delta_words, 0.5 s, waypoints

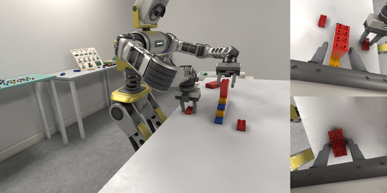R 197 357 822, 13 97 23, 87 0 -49, 48. L 380 243 846, -38 64 -66, -87 0 50, 54. Base. Camera 373, -2 31 95, 100 7 0

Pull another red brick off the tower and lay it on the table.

R right 15 up 65 near 1 open 6 L right 1 down 19 away 2 tipaway 0 close 40 B500500500
